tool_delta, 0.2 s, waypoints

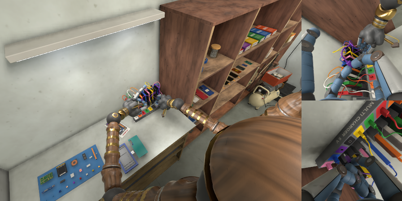R 34 926 833, -49 59 64, -35 -81 48, 0, tips 0 33 117, 10 0 176, 0 -8 151, -9 0 176. L -81 757 689, 54 31 78, 82 2 -57, 5, tips 0 12 162, 116 0 176, 0 -13 162, -115 0 177. Base. Camera 1020, -2 74 67, 100 3 0

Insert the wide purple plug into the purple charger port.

R498499505t500502505i483500489m500487489r521500486 L496500502503501497495t500487489i500500500m500521482r499500500 B501500500
